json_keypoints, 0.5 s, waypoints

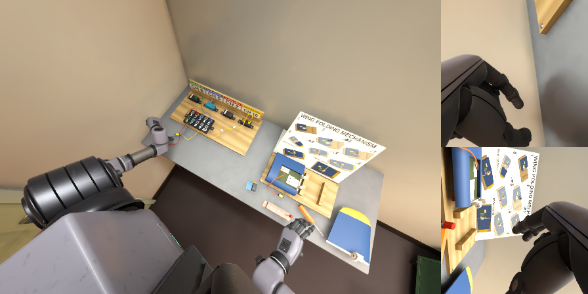R 343 -266 205, 60 -62 -51, 78 60 17, 96, tips 15 -12 123, 26 105 124, 5 106 125, -16 106 122, -40 102 103. L 205 654 60, -42 52 -74, -70 -71 -10, 14, tips 15 -26 124, 22 -67 126, 5 -44 74, -11 -40 66, -27 -38 59. Base. Head 46 69. Camera 199 40 873, 25 26 -93, 72 -70 0
{"right": {"points": [271.3, -192.1, 266.2, 297.6, -301.4, 194.7, 387.9, -231.4, 214.9], "thumb": [15.0, -12.1, 123.1], "index": [25.9, 105.4, 124.4], "middle": [5.0, 106.4, 125.3], "ring": [-16.1, 106.2, 121.7], "little": [-39.7, 102.0, 103.2]}, "left": {"points": [255.9, 591.3, 149.3, 193.4, 641.4, 58.3, 217.3, 665.7, 61.8], "thumb": [15.5, -26.0, 124.1], "index": [22.2, -66.8, 125.6], "middle": [5.0, -43.7, 74.5], "ring": [-11.3, -40.0, 65.8], "little": [-27.0, -37.6, 59.2]}, "base": [0.0, 0.0, 0.000], "head": [0.801, 1.198]}

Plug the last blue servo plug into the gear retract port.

{"right": {"ring": [-16.1, 106.2, 121.8]}, "left": {"points": [255.9, 591.4, 149.5, 193.3, 641.4, 58.4, 217.5, 666.0, 61.9], "thumb": [15.6, -25.4, 124.2], "index": [22.4, -67.3, 125.8], "middle": [5.0, -43.7, 73.9], "ring": [-11.5, -39.8, 65.7], "little": [-27.2, -37.4, 59.0]}, "base": [40.3, -39.5, 0.081]}
